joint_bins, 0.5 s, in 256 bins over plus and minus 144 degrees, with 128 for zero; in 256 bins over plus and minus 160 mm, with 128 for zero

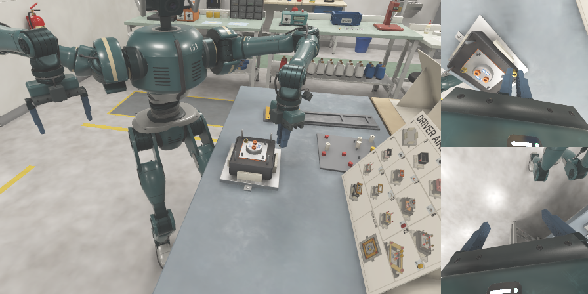R joints 41 115 -20 132 -60 94 -161, 252 -381 233, -1 0 -100, -18 98 0, 110. L joints 107 40 -106 95 -78 84 137, 492 189 138, 0 0 -100, 100 -8 0, 10. Torso joints 381. Base. Camera 1044 -322 604, -73 39 -56, 47 88 1

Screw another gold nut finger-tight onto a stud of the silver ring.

128 128 128 128 128 128 128 255 128 127 128 127 128 128 128 0 128 132 125 128
